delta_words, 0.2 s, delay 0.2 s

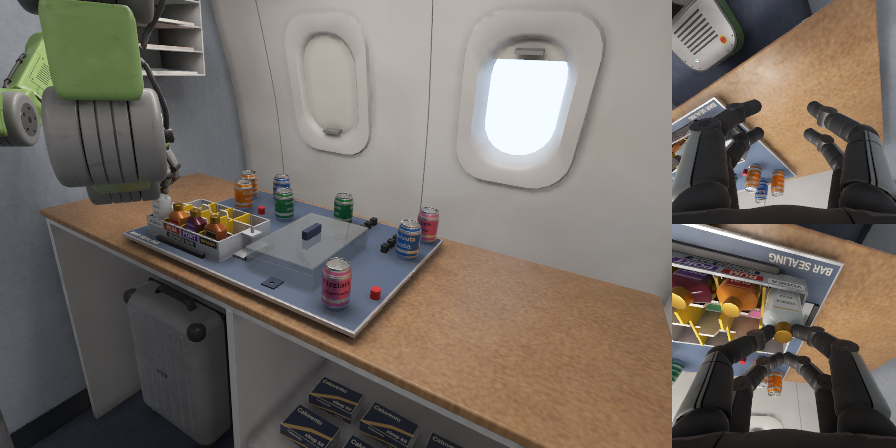R -397 285 896, 12 94 33, -95 1 32, 15, tips 18 -16 146, 18 15 146, -18 4 146, -18 -6 145. L -629 263 1011, 16 98 8, -46 0 89, 51, tips 18 33 147, 18 -33 147, -18 -32 147, -18 33 147. Base. Camera 435, 2 38 93, 100 -5 0

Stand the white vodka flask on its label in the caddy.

R down 27 tipaway 0 close 15t500515494i500479491m500479487r500520489 L open 1t500500500i500500500m500500500r500500500 B500500500
